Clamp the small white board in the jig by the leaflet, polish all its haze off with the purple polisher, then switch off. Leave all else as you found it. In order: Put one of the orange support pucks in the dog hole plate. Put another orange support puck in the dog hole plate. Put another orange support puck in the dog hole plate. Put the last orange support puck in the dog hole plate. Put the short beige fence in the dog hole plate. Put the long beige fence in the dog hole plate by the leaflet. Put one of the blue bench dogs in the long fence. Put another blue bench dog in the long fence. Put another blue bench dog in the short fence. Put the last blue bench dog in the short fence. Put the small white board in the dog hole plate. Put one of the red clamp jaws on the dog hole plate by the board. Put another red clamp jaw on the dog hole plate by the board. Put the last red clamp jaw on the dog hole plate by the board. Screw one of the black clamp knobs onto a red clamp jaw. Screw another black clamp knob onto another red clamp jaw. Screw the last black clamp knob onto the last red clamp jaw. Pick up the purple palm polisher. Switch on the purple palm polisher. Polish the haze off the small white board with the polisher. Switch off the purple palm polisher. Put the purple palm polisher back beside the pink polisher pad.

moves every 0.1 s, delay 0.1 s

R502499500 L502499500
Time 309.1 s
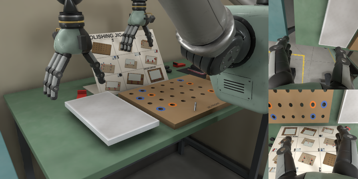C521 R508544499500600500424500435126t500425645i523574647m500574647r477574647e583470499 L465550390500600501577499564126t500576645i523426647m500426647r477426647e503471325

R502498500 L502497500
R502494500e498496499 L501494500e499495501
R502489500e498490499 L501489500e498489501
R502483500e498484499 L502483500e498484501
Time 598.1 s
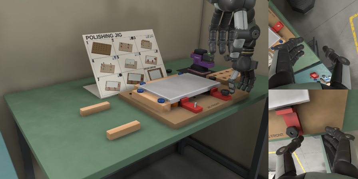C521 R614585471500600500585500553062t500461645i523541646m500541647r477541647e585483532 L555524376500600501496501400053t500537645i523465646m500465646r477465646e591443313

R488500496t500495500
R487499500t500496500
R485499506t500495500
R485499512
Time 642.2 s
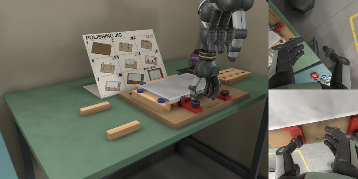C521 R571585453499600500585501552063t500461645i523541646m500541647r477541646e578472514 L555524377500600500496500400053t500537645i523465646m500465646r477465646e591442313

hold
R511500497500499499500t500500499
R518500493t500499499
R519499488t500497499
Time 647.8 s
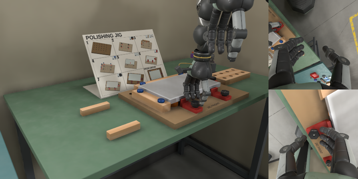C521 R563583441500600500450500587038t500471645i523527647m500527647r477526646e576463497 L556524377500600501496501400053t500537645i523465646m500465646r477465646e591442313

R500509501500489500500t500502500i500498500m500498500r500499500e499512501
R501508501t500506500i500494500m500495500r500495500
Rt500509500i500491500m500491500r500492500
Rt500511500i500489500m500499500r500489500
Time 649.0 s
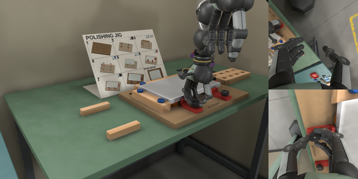C521 R563586441500600501447499585024t500483643i523509643m500525647r477508642e576466497 L555524377500600501496501400053t500537645i523465646m500465646r477465646e591442313

Rt500522490i500496499m500476493r500498500
Ri500495499r500498500
hold
R500499502500504500500
R500499502500522500500
R500499502499541500500
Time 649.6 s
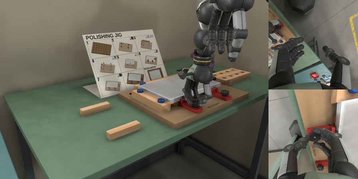C521 R563586441500600501452499588024t500483644i523508644m500525647r477506642e576467497 L555524377500600501496501400053t500537645i523465646m500465646r477465646e591442314

R501499503499550500500
R501499503500553500500
R502499503500552500500
R503499504500554500500
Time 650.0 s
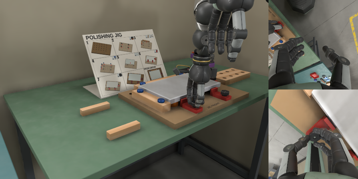C521 R562586440500600500523499597024t500483644i523508644m500525647r477506642e576475502 L555524377500600501496501400053t500537645i523465646m500465646r477465646e591442314

R504499504500553500500
R504499503500552500500
R505499503500551500500
R506499503500552500500
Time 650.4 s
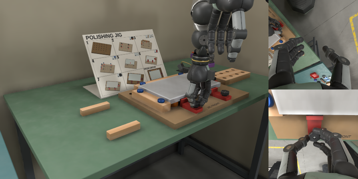C521 R561586441500600500586500552024t500482644i523507643m500524647r477505642e577482505 L555524377500600501496501400053t500537645i523465646m500465646r477465646e591442313

R506499502500553500500e501505501
R506499502500553500500e500501499
R507499501500552500500e500499499
R507499501499552500500e500503499
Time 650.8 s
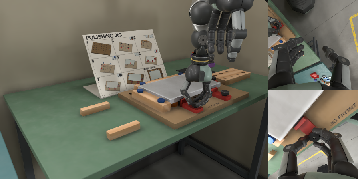C521 R561586441500600500597500476024t500482645i523507643m500523647r477505642e578484506 L555524377500600500496500400053t500537645i523465646m500465646r477465646e591442313

R507499500499552499500e500500500
R507499499499552499500e500502499
R507499499500552500500e500501498
R507498498500551500500e500502497
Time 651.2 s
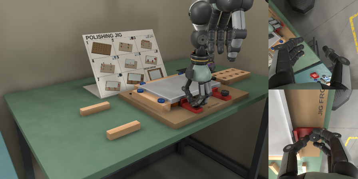C521 R561586442500600500552500414024t500482645i523507643m500524647r477505642e578484507 L555524377500600500496500400053t500537645i523465646m500465646r477465646e591442313

R506499497499552500500e500500498
R506499497499552500500e500502498
R505498497499552499500e499500496
R505498496499553499500e500503497
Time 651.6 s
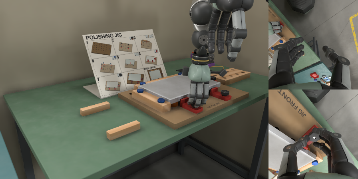C521 R562586442500600500468500405024t500482644i523507643m500524647r477505642e578484507 L555524377500600500496500400053t500537645i523465646m500465646r477465646e591442313

R504498496499553500500e500500498
R503498496499552500500e500501498
R503498496499553500500e501508498
R502498497499549500500
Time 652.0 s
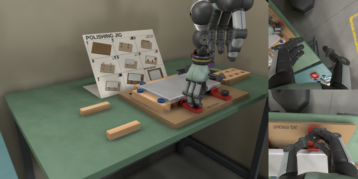C521 R562586442500600500410500456024t500482644i523507643m500524647r477506642e578486507 L556524377500600500496500400053t500537645i523465646m500465646r477465646e591442313

R501498497499530500500
R501498497500511500500
hold
hold
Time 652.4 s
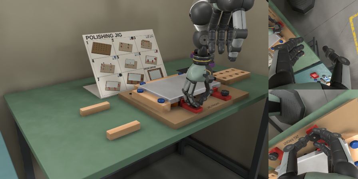C521 R563586442500600501402500482024t500483644i523507643m500524648r477506642e579488507 L555524377500600500496500400053t500537645i523465646m500465646r477465646e591442313

R501499500500500500500
hold
R501499500
hold
R501499501500500500500i500497498m500476491r500499499
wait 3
Rt500521490m500479493
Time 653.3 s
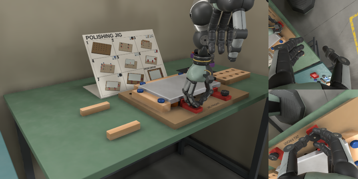C521 R563586442500600501402500482029t500481645i523508643m500527648r477505642e579488508 L555524377500600501496501400053t500537645i523465646m500465646r477465646e591442313

Rt500510496i500498499m500488497
Rt500499500i500500501m500499500
Ri500501500m500501500r500501500
hold
Rt500500499i500502500m500501500r500502501
Rt500499500i500503500m500501500r500503501
Rt500495500i500508501m500505500r500509502
Rt500490500i500518502m500507499r500519503
Ri500521503m500505499r500520504
Rt500494500i500513502m500501499r500514503
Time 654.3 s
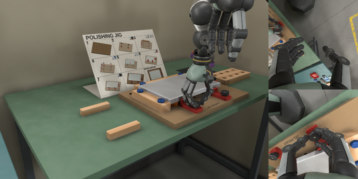C521 R563586442500600501402500482038t500475645i523519645m500531647r477517644e579488508 L555524377500600500496500400053t500537645i523465646m500465646r477465646e591442314

Ri500505501m500498499
Ri500499501m500497500
R501495499499500500500m500496500e499495500
R500489497e497486498
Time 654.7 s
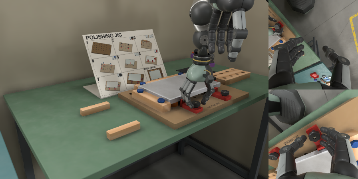C521 R563586442500600500402500482041t500471645i523527647m500530647r477527646e579487508 L555524377500600500496500400053t500537645i523465646m500465646r477465646e591442313

R500489497499488500500m500497500e496481496
R501494498500469500500e497483495
R502498499500457500500e497485493
R502499499500454500500
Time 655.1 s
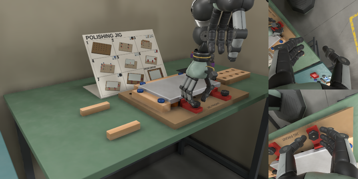C521 R562583441500600500416500446038t500471645i523527647m500527647r477527646e577480506 L555524377500600501496500400053t500537645i523465646m500465646r477465646e591442313

R501499500500453500500
R502499501500454500500
R502499501500454500500
R503499500500453500500
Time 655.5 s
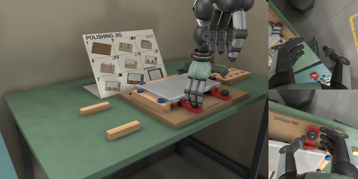C521 R562583441500600500470500405038t500471645i523527647m500527647r477527646e576475504 L555524377500600500496500400053t500537645i523465646m500465646r477465646e591442313

R502499500500454500500
R502499500500454500500
R502499501500453500500
R502500501500454500500e500486490
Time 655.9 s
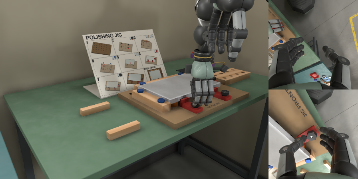C521 R563583440500600500539500408038t500471645i523527647m500527647r477527646e576470501 L555524377500600500496500400053t500537645i523465646m500465646r477465646e591442313

R502503501500466500500
R501508501500485500500i500499500
R501509501t500503500i500496500m500496500r500497500
Rt500500501i500492500m500493500r500493500
